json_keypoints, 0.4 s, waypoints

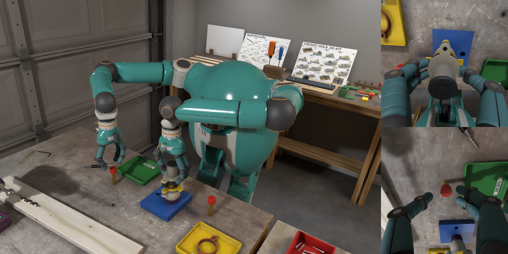R 492 -217 100, -1 0 -100, -100 0 1, 42, tips 0 -30 146, 12 29 147, -12 28 146. L 454 27 134, 0 2 -100, -1 -100 -2, 50, tips 0 34 145, 12 -33 146, -12 -33 146. Base. Camera 1101 511 721, -75 -48 -45, -56 83 4
{"right": {"points": [493.2, -216.3, 219.8, 523.0, -216.8, 99.6, 461.4, -216.6, 100.1], "thumb": [0.0, -30.2, 145.6], "index": [11.5, 28.8, 146.7], "middle": [-11.5, 28.2, 146.2]}, "left": {"points": [454.8, 24.9, 253.8, 454.0, -7.5, 133.1, 454.7, 62.3, 134.5], "thumb": [0.0, 33.6, 145.2], "index": [11.5, -33.3, 146.3], "middle": [-11.5, -33.4, 146.2]}, "base": [0.0, 0.0, 0.000]}

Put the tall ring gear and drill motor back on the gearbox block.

{"right": {"points": [493.0, -216.3, 219.9, 523.1, -216.7, 99.7, 461.0, -216.5, 100.2], "thumb": [0.0, -30.5, 145.6], "index": [11.5, 29.1, 146.8], "middle": [-11.5, 28.5, 146.2]}, "left": {"points": [454.3, 23.7, 253.0, 453.7, -1.3, 132.4, 454.2, 53.6, 133.6], "thumb": [0.0, 11.8, 139.3], "index": [11.5, -15.8, 142.4], "middle": [-11.5, -14.9, 142.3]}, "base": [-0.1, -0.1, 0.000]}
